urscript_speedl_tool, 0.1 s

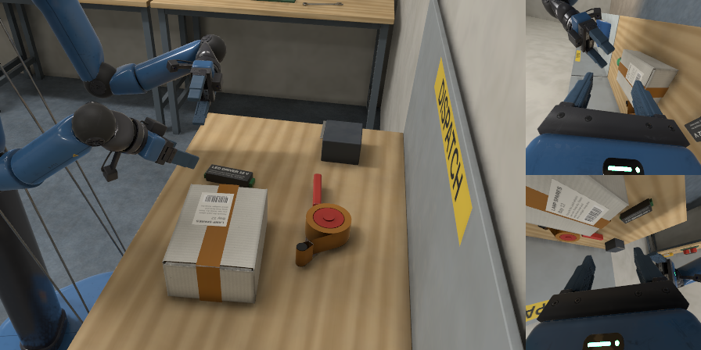R -177 597 886, 55 64 53, -69 0 72, 70. L -157 577 1050, -10 27 -96, 3 96 27, 69. Base. Camera 837, 0 59 81, 100 0 0

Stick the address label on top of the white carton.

halt
